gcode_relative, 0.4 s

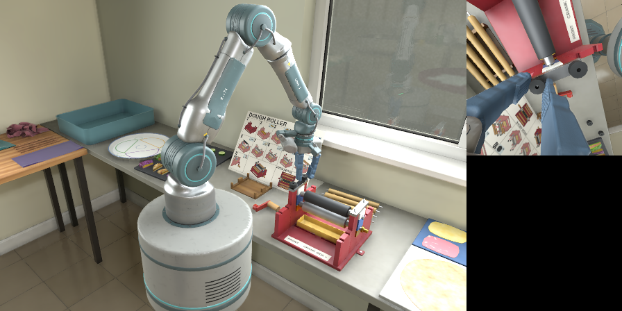R 40 -450 190, 0 0 -100, 39 92 0, 25. Base. Camera -828 380 838, 77 -48 -43, -53 -85 0

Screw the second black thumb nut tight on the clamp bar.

G91 G1 X6.7 Y-8.2 Z-0.2 A0.1 B0.1 C-47.5 S14.8
